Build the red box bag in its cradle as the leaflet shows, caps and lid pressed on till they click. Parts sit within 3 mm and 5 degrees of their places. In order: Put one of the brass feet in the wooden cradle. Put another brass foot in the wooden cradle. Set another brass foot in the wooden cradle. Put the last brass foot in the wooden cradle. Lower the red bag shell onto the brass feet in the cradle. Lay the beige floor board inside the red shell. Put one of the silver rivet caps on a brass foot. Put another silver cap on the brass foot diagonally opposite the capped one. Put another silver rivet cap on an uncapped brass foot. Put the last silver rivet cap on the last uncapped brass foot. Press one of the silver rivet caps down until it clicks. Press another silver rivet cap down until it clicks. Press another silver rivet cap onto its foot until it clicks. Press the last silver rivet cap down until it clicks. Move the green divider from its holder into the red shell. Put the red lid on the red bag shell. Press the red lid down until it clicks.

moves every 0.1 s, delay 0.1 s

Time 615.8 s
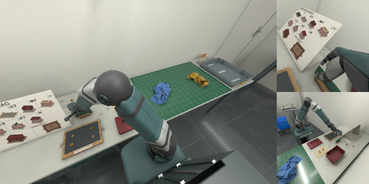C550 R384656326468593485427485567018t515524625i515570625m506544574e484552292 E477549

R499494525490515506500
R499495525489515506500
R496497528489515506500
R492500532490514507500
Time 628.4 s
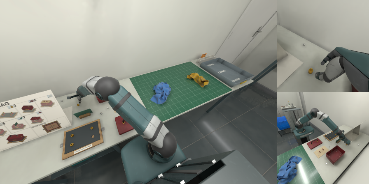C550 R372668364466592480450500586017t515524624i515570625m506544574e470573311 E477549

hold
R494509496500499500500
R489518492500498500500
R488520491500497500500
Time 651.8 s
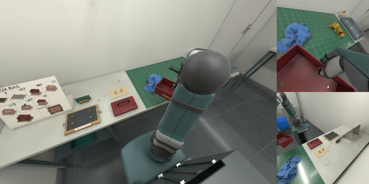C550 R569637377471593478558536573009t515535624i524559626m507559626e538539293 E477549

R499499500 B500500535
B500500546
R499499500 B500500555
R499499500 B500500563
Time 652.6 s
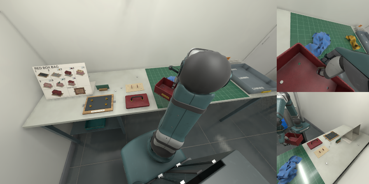C550 R569637376471593478558536573009t515535624i524559626m507559626e538539292 E477549

B500500582
B500500581
B500500578
B500500574
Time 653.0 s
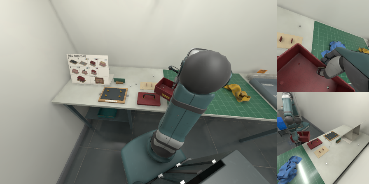C550 R569637376471593478558536573009t515535624i524559626m507559626e538539292 E477549

R499499501500500501500 B500500568
B500500561
B500500553
B500500544
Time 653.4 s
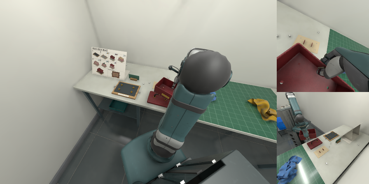C550 R569637377471593478558536573009t515535624i524559626m507559626e538539293 E477549

R500500500 B500500533
B500500522
R500499500 B500500511
R500499500 B502500507
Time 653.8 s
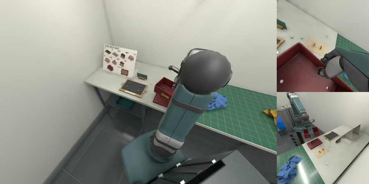C550 R569637377471593478558536573009t516535624i524559626m507559626e538539293 E477549

B507500512
B513500525
B519501538
B525501550
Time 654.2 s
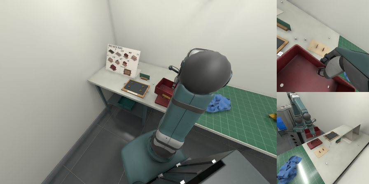C550 R569637377471593478558536573009t515535624i524559626m507559626e538539293 E477549

R499499500 B530502559
B534502566
B537502573
R499499500 B540503576
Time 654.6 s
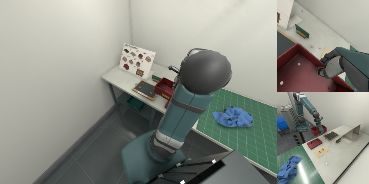C550 R569637377471593478558536573009t515535624i524559626m507559626e538539292 E477549

B541503580
B541503580
R499499500 B540503577
B538503574
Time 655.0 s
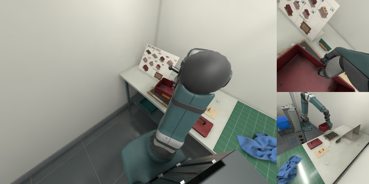C550 R569637376471593478558536573009t515535624i524559626m507559626e538539292 E477549

B535502568
B531502560
B526502551
B520501541
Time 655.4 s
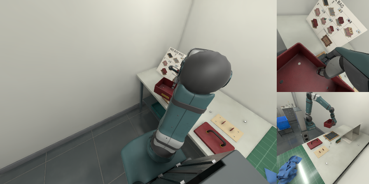C550 R569637377471593478558536573009t515535624i524559626m507559626e538539292 E477549

R500499499 B515501529
B509501517
R501499500
hold
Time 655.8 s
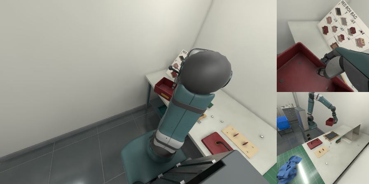C550 R569637376471593478558536573009t515535624i524559626m507559626e538539292 E477549

hold
hold
R511504488500505501500 B500500500
R523508475499509501500
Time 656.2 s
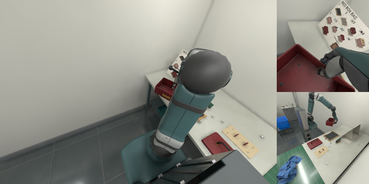C550 R570637376471593478558536573009t515535624i524559626m507559626e538539292 E477549

R526508472499510501500
R522507476499508500500
R518505481500507500500
R515504484500506500500
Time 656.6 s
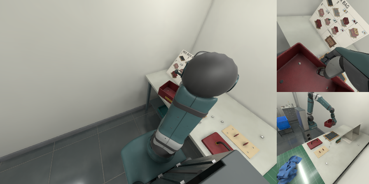C550 R579640367468593481567536565009t515535624i524559626m507559626e539538289 E477549

R512503488499504501500
R509503491499503501500
R506501494
R504500495500502500500
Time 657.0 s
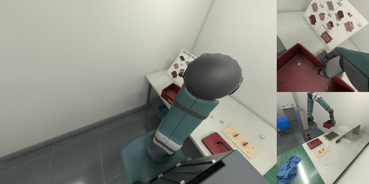C550 R584642362466593483571537560009t515535624i524559626m507559626e539538288 E477549

R503500497
hold
hold
hold
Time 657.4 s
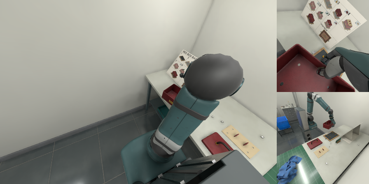C550 R585642361466593484572537559009t515535624i524559626m507559626e539538288 E477549

hold
R516509500500504500500
R532518500500507501500
R540524500499509501500
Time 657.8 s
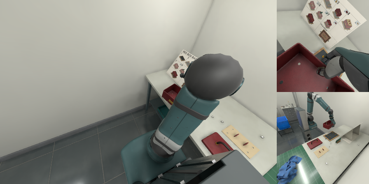C550 R587643361466593485573536557008t515535624i524559626m507559626e541538289 E477549

R540523499500509501500
R539523498500508500500
R539522498500507500500
R535520499500506500500
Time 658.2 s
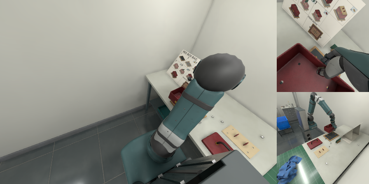C550 R604653361463592489580537547009t515535624i524559626m507559626e552543298 E477549

R529516499500505500500
R523512499500504500500
R518510499500504500500
R514507499
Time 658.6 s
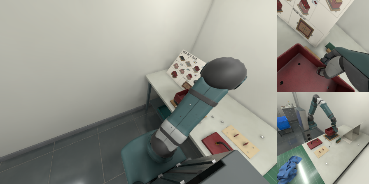C550 R616661361462592492583538541009t515535624i524559626m507559626e561548303 E477549

R510505499500502500500
R507503500
R505502500
hold
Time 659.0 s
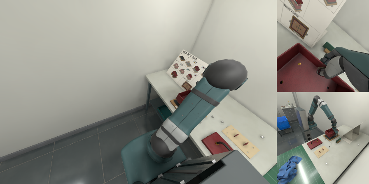C550 R621664361462592493584537539009t515535624i524559626m507559626e565550305 E477549

R501500500
hold
hold
hold
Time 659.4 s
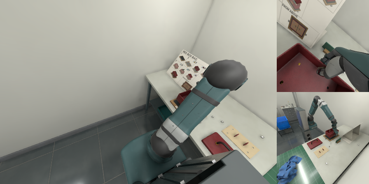C550 R622664361462592493584537539009t515535624i524559626m507559626e566551305 E477549

R499500500
R499502500500499500500
R499502501
R499502501499498501500
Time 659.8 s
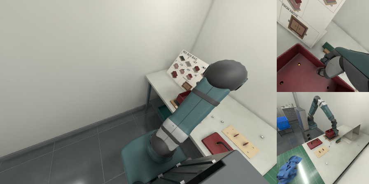C550 R622665361463592493584537539009t515535624i524559626m507559626e566551305 E477549

R499502501
R500502500
R500502500
R500502500
